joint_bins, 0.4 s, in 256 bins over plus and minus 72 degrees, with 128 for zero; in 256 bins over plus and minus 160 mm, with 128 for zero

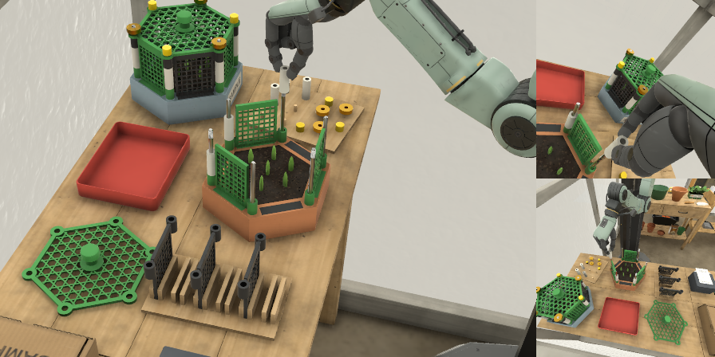R joints 63 11 111 -1 -83 10, 357 -482 230, 10 2 -99, 32 -95 2, 3, tips 19 39 148, 22 69 150, 8 54 76, -14 51 68. Torso joints 785. Camera 939 583 1038, -35 -66 -67, -90 44 3

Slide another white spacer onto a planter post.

128 124 118 128 143 128 1 128 128 128 128 128 128 128 128 128 128 128 128 128
